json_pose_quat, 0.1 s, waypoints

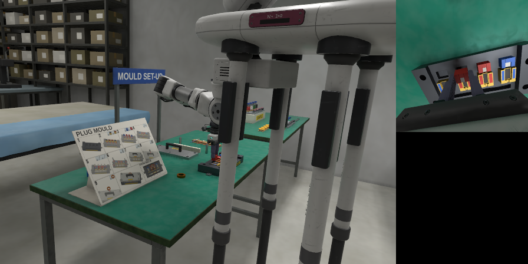R 552 -361 66, 0 1 -100, 21 -98 -1, 29. Base. Camera -334 827 523, 63 -74 -22, -75 -66 6
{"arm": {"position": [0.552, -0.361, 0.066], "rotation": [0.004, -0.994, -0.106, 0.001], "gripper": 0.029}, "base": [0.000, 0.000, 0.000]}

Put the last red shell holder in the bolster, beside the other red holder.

{"arm": {"position": [0.552, -0.361, 0.056], "rotation": [0.003, -0.994, -0.105, 0.000], "gripper": 0.001}}
